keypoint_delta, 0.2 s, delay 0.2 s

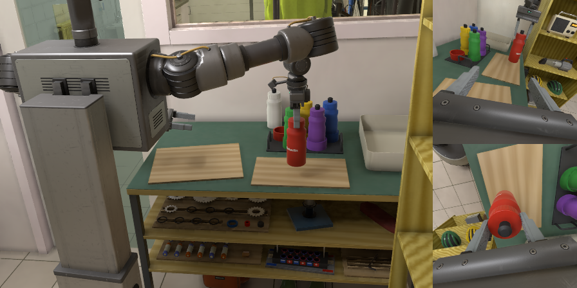R 242 601 1474, 0 100 0, 13 0 99, 57. L -139 618 1572, 98 17 -6, -6 0 -100, 96. Base. Camera 830, -3 41 91, 100 7 0

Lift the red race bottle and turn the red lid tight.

R380480539529500511469500487 L530512504500501501498501501 B500500500
